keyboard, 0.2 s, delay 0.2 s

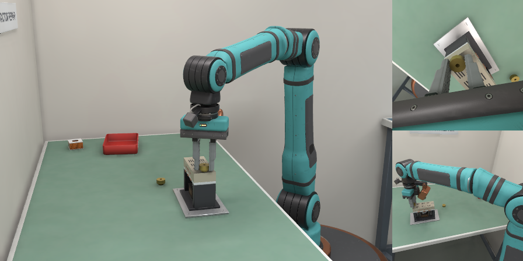R 19 376 1085, -1 100 0, -98 -1 18, 25. Camera 1359, 0 26 97, 100 0 0

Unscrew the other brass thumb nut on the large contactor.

> q22 x25
